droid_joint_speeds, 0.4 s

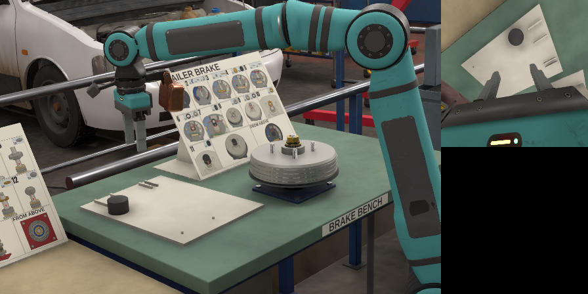R joints -15 8 88 0 83 135, 724 170 975, 0 0 -100, 86 -51 0, 63. Camera -313 1446 1466, 51 -81 -30, -85 -52 -5

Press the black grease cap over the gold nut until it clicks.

[-0.05, 0.14, 0.13, 0.00, -0.27, 0.05, 0.43]
